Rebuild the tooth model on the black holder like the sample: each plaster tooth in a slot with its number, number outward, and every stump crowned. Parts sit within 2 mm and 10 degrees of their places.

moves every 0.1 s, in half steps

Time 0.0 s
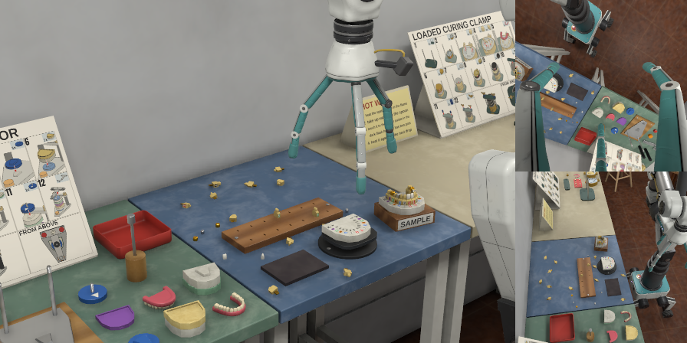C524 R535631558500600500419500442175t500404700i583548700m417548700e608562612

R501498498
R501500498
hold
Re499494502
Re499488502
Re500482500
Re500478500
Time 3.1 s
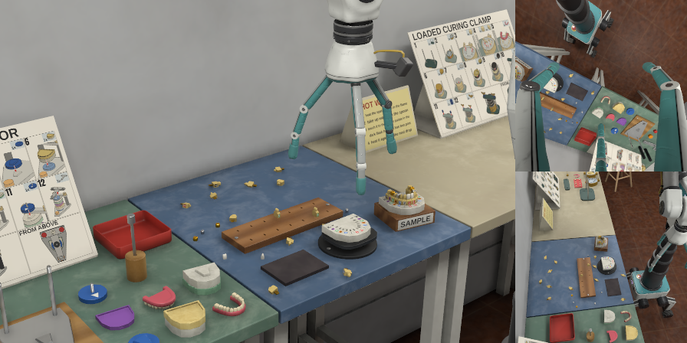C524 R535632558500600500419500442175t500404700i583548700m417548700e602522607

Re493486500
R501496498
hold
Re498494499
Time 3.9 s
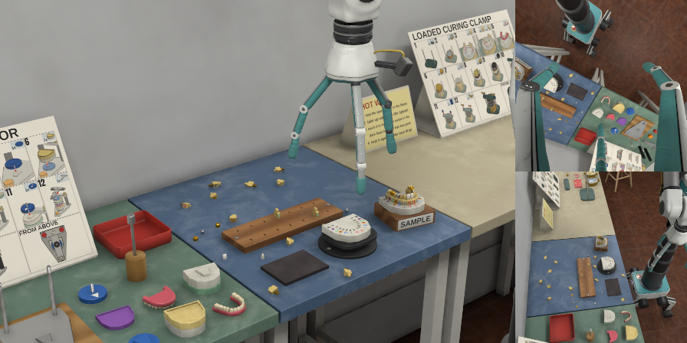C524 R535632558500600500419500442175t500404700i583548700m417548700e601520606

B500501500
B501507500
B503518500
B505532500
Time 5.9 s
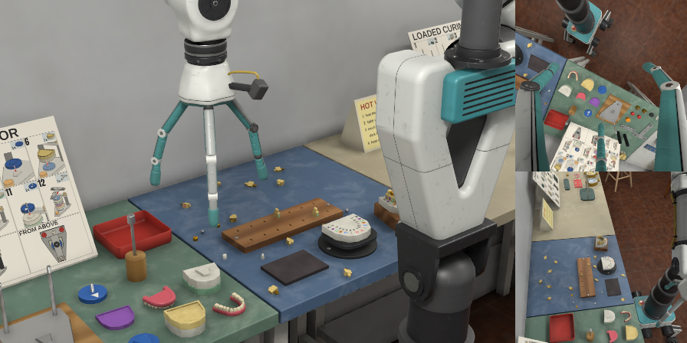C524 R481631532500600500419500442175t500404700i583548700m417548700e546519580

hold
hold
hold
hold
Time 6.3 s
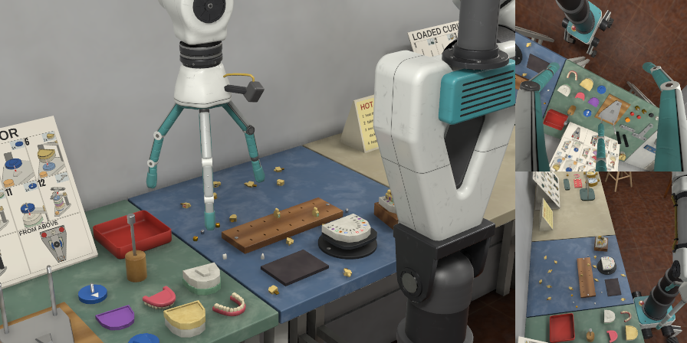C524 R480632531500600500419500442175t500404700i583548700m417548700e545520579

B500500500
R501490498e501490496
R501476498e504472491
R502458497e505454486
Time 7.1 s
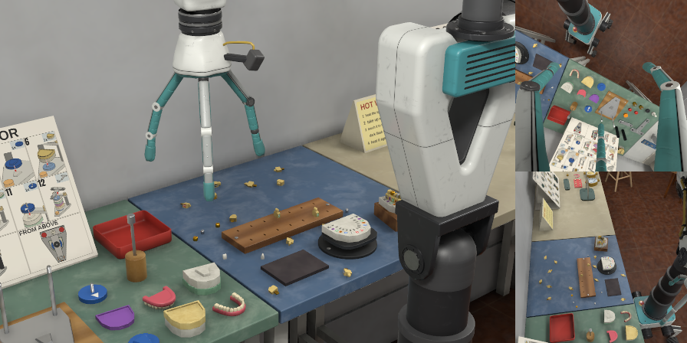C524 R480619531500600500419500442175t500404700i583548700m417548700e547508576

R501444498e503442492
R501444498e503442492
R501444498e504442491
R501448498e503444490
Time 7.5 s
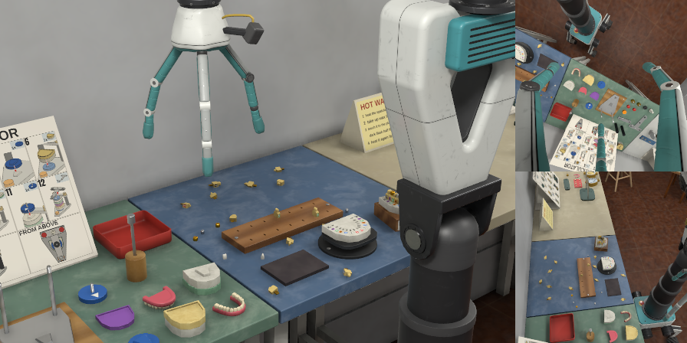C524 R480610531500600500419500442175t500404700i583548700m417548700e548498575

R503458500e498446489
Re498464489
hold
hold
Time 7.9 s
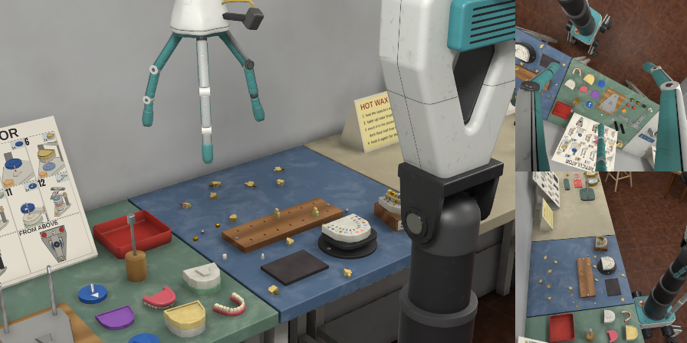C524 R480606531500600500419500442175t500404700i583548700m417548700e548491573

hold
hold
R500496497497500500500
R495492494489498504500e503498520
R487488490478496509500e507498540
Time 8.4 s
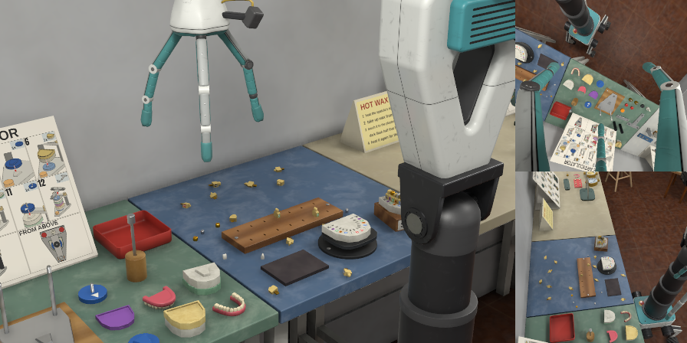C524 R479605530499600497419498441175t500404700i583548700m417548700e548491574

R477480490466494515500e517498565
R465470494454496521500e522504591
R452460504446498529500e528510616
R438452523441504539500e537518637
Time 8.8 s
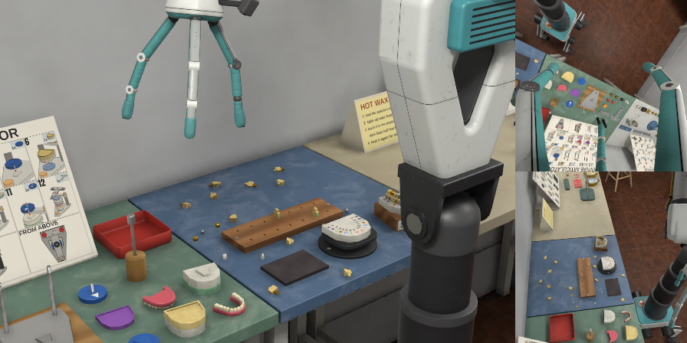C524 R473602528490596476422477442175t500404700i583548700m417548700e551491587

R428450553443512547500e547530655
R421454589446522552500e555544663
R422468629455534551500e565560668
R432492669467544548500e573574667
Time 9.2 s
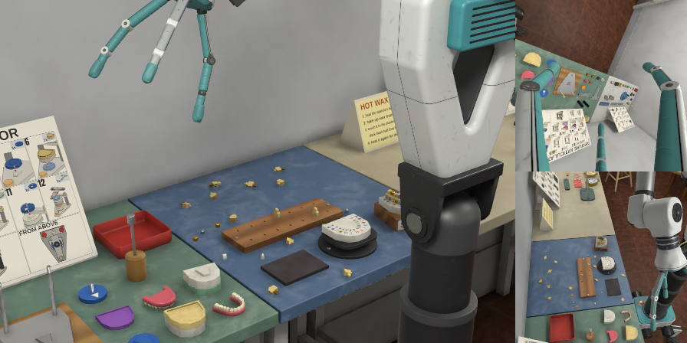C524 R457592542458575450429438466175t500404700i583548700m417548700e560497612

R451524700479554542500e579586659
R477560718490558530500
R509594722501560516500
R541616710509556502500e586596609
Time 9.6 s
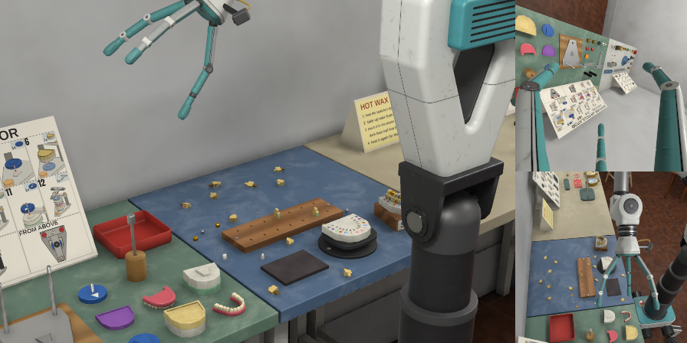C524 R452599574434564460434425490175t500404700i583548700m417548700e574512636

R563626684513550492500e581588588
R578628650515540484500e573578569
R580612614513532482500e560562550
R567588577510522483500e545544533
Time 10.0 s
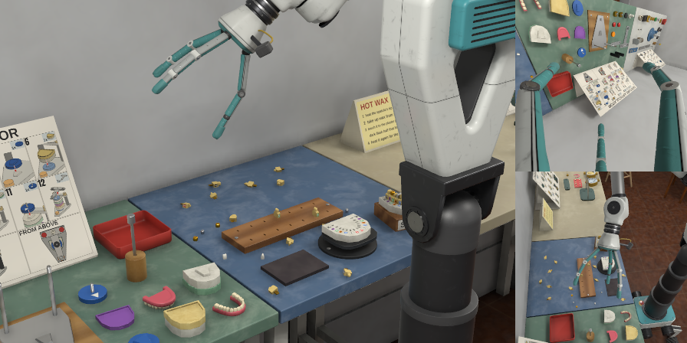C524 R463620603430569481429429502175t500404700i583548700m417548700e586525649

R545554543507514488500
R524528518
hold
hold
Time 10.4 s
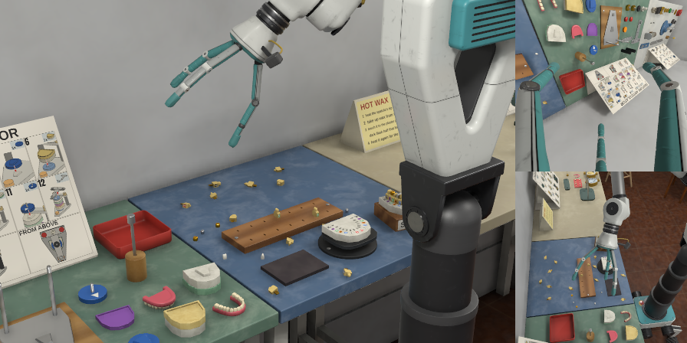C524 R469627610433573487426433505175t500404700i583548700m417548700e590529652

hold
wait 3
R498496496
R498496493
hold
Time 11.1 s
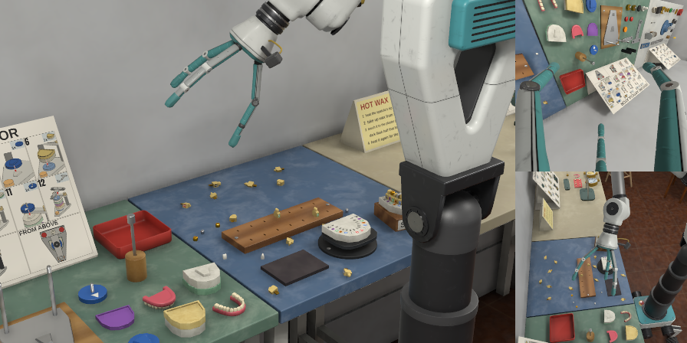C524 R469627610433573487426433505175t500404700i583548700m417548700e589528651

hold
hold
R500498497
R498498499502500501500
R496500505504500501500
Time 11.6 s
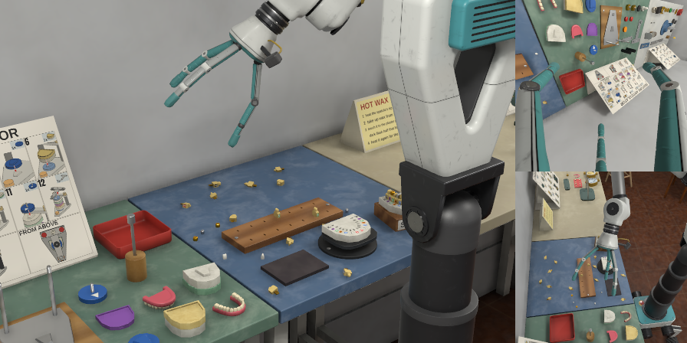C524 R469627610433573488426433505175t500404700i583548700m417548700e589528651

R492502517510500500500e505514506
R490506530516500499500e504524511
R488510546521500498500e508536516
R489516562525500496500e508544519
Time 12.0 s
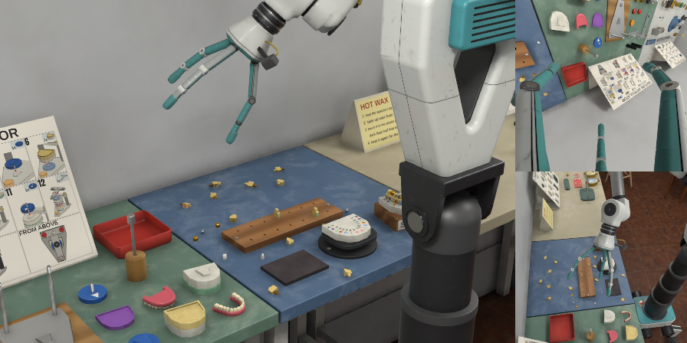C524 R468628616433574494426433499175t500404700i583548700m417548700e590531653

R497524575530500490500e510552520
R506534582534498485500e512560521
R521544586535496476500e512568521
R538554586536490469500e514574521
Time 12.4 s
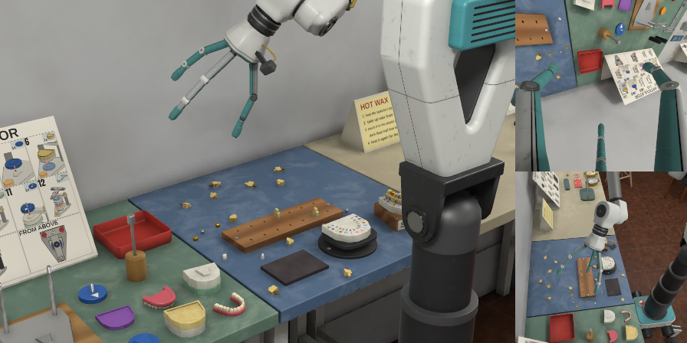C524 R470635631441580507420442486175t500404700i583548700m417548700e591540656

R555562581531486461500e516576519
R572568571527480453500e521574518
R585570556521474448500e519572514
R596568542512470447500e523570512
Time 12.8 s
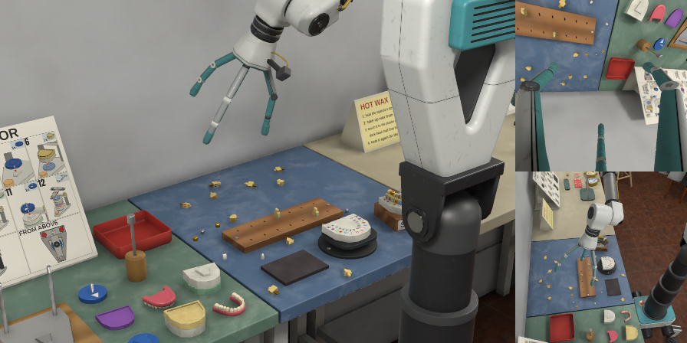C524 R481645642459590514411463471175t500404700i583548700m417548700e594553659

R600564527505466446500e524566511
R599556514498464449500e520562507
R595548503493464455500e518554506
R584538495490466460500e518546503
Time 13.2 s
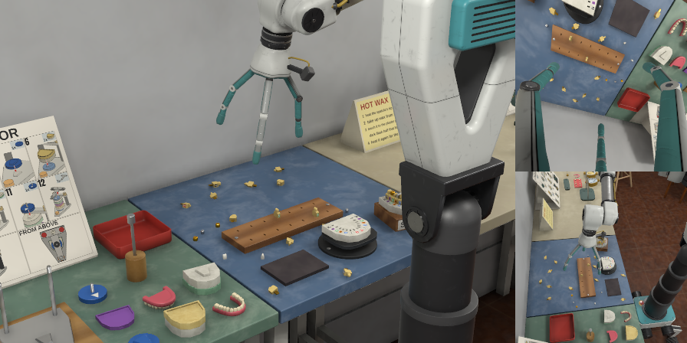C524 R501657646486599507413491451175t500404700i583548700m417548700e598563660

R572528491490470467500e516540502
R554518491489476474500e512530501
R536510492492484484500e507518500
Re507512500
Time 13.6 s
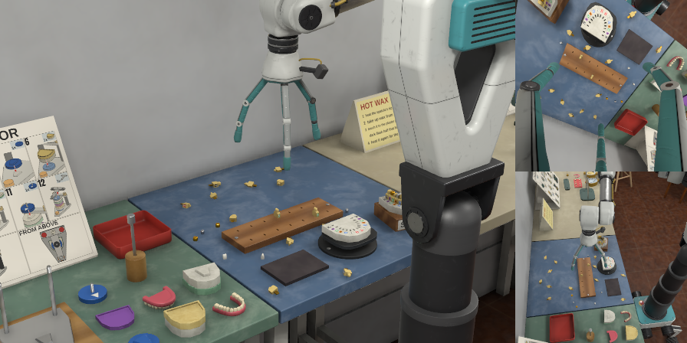C524 R511660644498600500420499441175t500404700i583548700m417548700e600568660

R508500496
hold
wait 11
R496500499501502498500t500504500i496498500m504498500
R490504500t500510500i491495500m509495500
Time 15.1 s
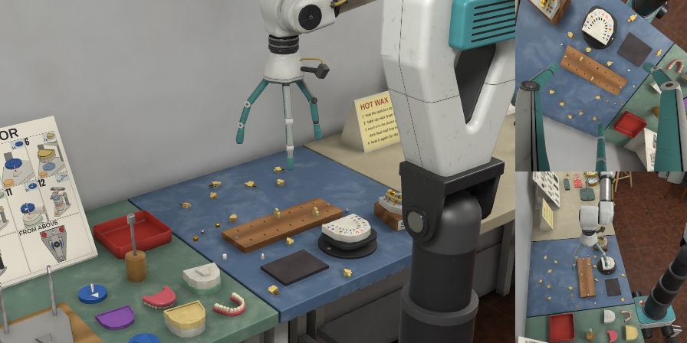C524 R511661644499600500420499440175t500405700i582547700m418547700e600569660

R486506502501504498500t500512500i490494500m510494500
R482508504500504500500t500511500i491494500m509494500
R480516507500506500500t500511500i490494500m510494500
R473528510500508500500t500511500i490495500m510495500
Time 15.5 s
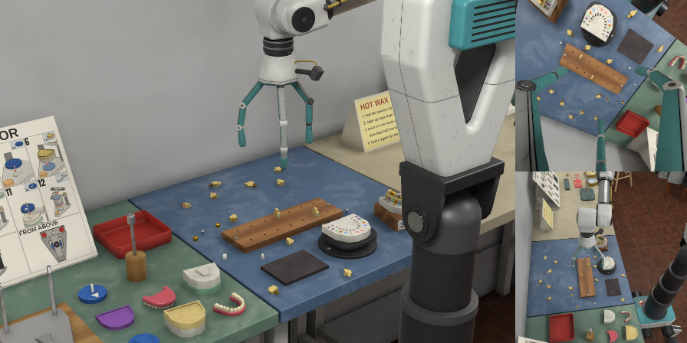C524 R509662645500600500418500442144t500422700i568539700m432539700e597570660

R466542512500510500500t500511500i490495500m510495500
R459550515500512500500t500511500i490495500m510495500
R455560517500512500500t500511500i491494500m510494500
R453566520502512501500t500511500i490494500m510494500
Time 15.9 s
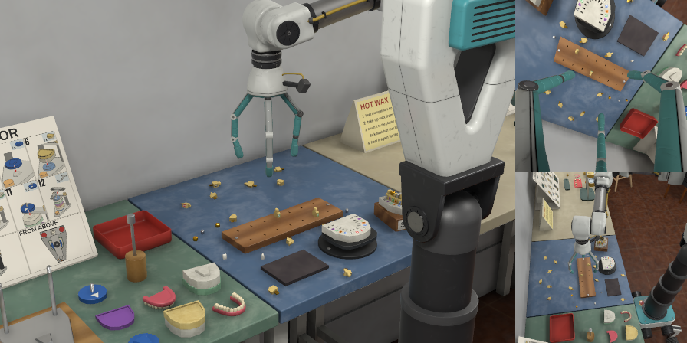C524 R502670648500600499415500447113t500437700i555532700m446532700e591575659

R453572520502512501500t500511500i490494500m510494500
R450572520502512501500t500511500i490494500m510494500e450540480
R451572519503512500500t500512500i490494500m510494500e445540477
R450568520503512500500t500512500i490494500m510494500e445538474
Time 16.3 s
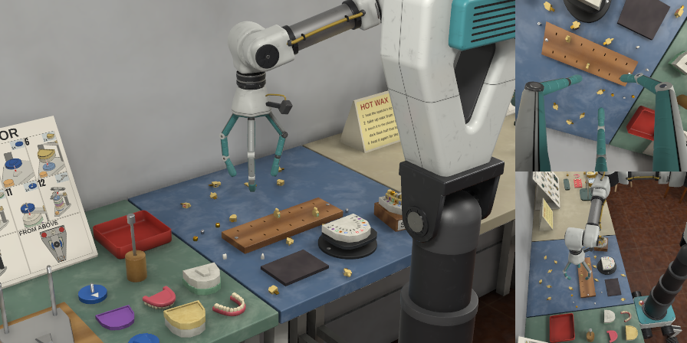C524 R494682652501600499412500453082t500453700i542524700m459524700e582582655

R455562517502512501500t500512500i490494500m510494500
R460554517502512501500t500512500i489494500m511494500
R466550512502510501500t500513500i489494500m511494500
R472546511502508501500t500513500i489494500m511494500
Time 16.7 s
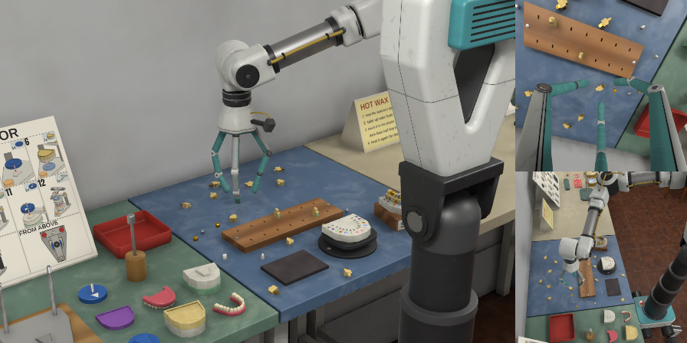C524 R488692655501600499409501459050t500470700i528516700m473516700e574588651

R478546506502506501500t500501500i494496500m506496500
R485544504t500510497i487492496m513492496
R492538501500504500500t500504500i498499500m502499500
R494526501t500504501i499499501m501499501
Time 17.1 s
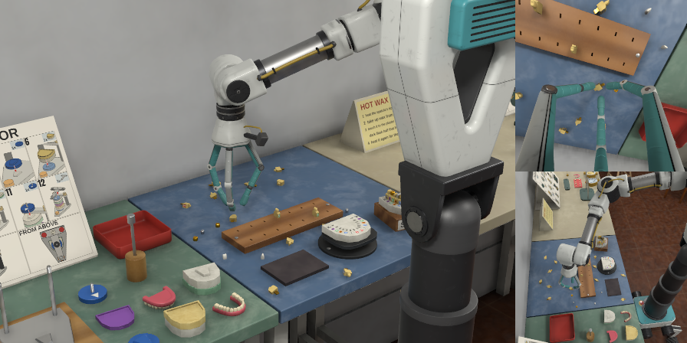C524 R485700657501600500407501462024t500481698i516509698m485509698e569593648

R496514499t500509497i487493496m513492496
Rt500501500i499500500m501500500
Rt500497501
Rm492505503
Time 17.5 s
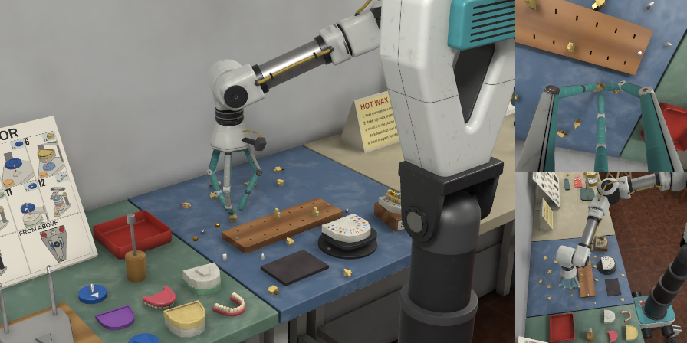C524 R484702657501600499407500463022t500482699i515509699m486509699e569595647

hold
hold
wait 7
R498510499502498501500
R498520499
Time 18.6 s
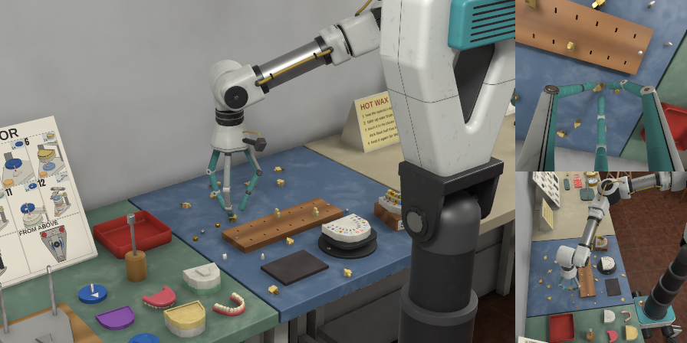C524 R484703657500600500407500462026t500481699i517510699m483510700e569595647

R498528499500496500500
R497524500501496498500
R498520499
R500514497
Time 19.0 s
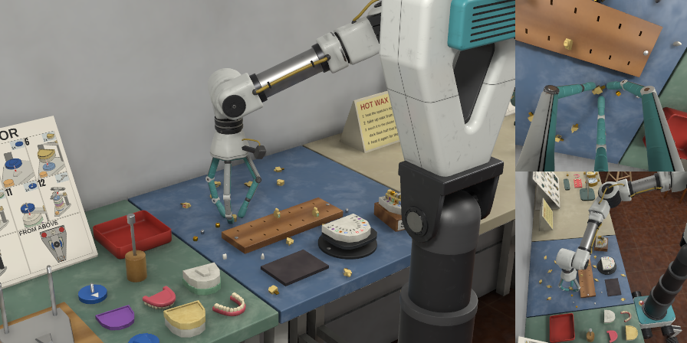C524 R484708657501600500408501461026t500481699i517510699m483510700e567597645

hold
hold
hold
R500498497t500505500i496498500m505497500
hold
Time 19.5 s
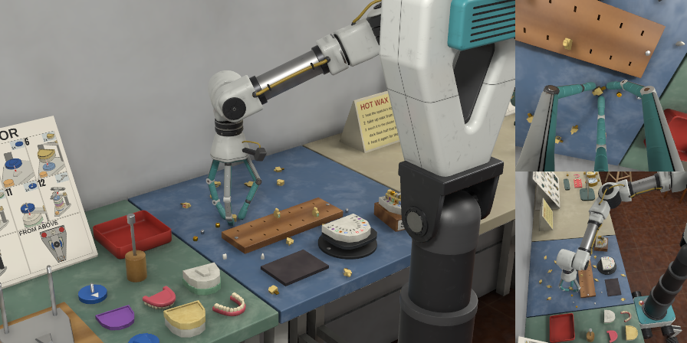C524 R484708657501600500408501461024t500482699i516509699m484509700e567598645

Rt500505500i496498500m505497500
Rt500505500i496498500m505497500
Rt500501500i499499500m502499499
Rt500502499i497498499m504497498
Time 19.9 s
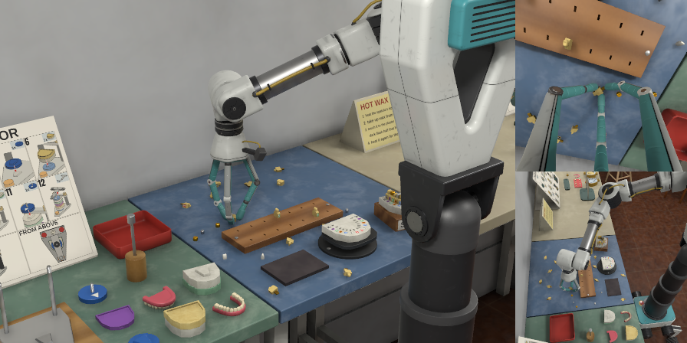C524 R484708657501600500408501461016t500486700i513508700m488508700e567598645

hold
Rt500503499
Ri499499499
hold
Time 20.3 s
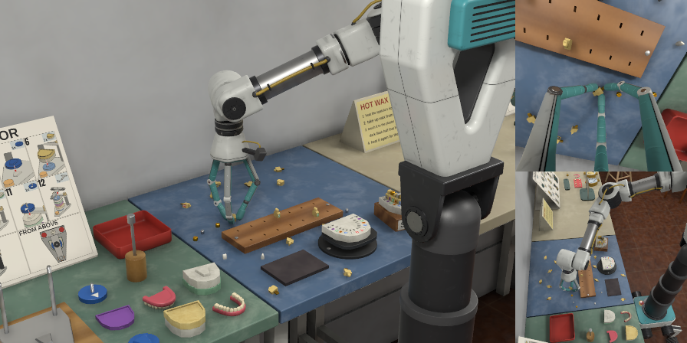C524 R484708657501600500408501461015t500486699i511507699m488508700e567598645

hold
R497498500500512500500e497496498
R496498502500526500500
R492498504500544500500
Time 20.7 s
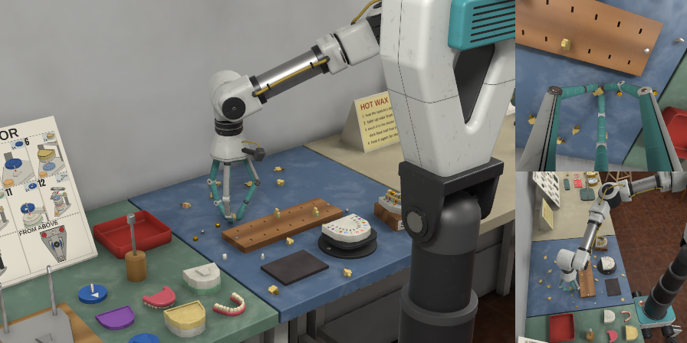C524 R484708658501600500406501466015t500486699i512507698m488508700e566598645

R490498507500556500500i499500500m502496499
R488498509502566501500
R487498510502572501500
R489498512502574501500e484506491
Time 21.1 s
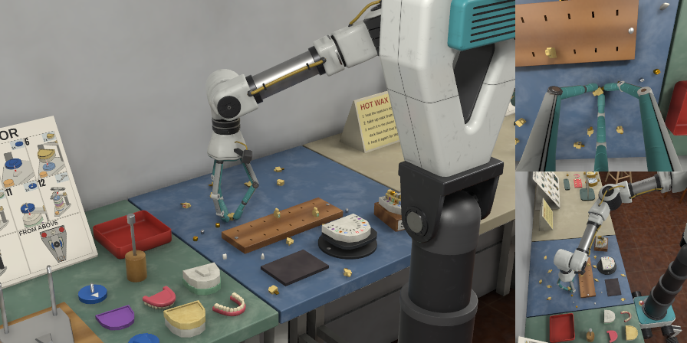C524 R482708660501600500400501500015t500486700i511507699m488507700e565599643

R489498512500576500500
R489498512501572498500
R490498510501568498500i500501501m503496499
R491498508503558500500i499500500
